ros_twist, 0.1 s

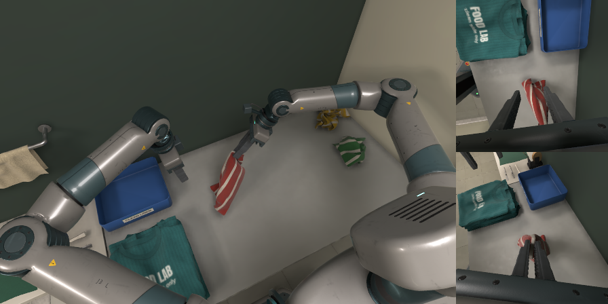R 629 -13 310, 12 53 -84, 89 -44 -15, 11. L 595 208 388, 10 -13 -99, 99 5 9, 55. Base. Camera 73 249 1119, 56 -23 -79, -42 -91 -4

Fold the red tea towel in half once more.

right_twist: {linear: {x: -0.023, y: -0.055, z: 0.070}, angular: {x: -0.33, y: 0.23, z: -0.45}}
right_gripper: {position: 0.006}
left_twist: {linear: {x: -0.055, y: 0.013, z: -0.018}, angular: {x: -0.51, y: -0.02, z: 0.08}}
left_gripper: {position: 0.055}
cmd_vel: {linear: {x: 0.000, y: 0.000}, angular: {z: 0.00}}
